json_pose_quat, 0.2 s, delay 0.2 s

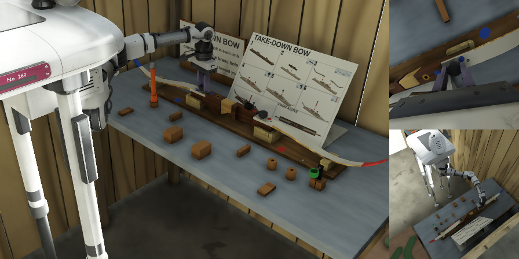R 862 134 908, 0 0 -100, 18 98 0, 29. Base. Camera -316 -922 1682, 62 58 -53, 69 -73 1
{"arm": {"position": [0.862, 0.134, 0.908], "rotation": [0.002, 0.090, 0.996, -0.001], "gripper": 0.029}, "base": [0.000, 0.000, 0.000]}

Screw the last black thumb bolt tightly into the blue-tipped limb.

{"arm": {"position": [0.862, 0.134, 0.907], "rotation": [0.003, -0.175, 0.985, 0.000], "gripper": 0.042}}
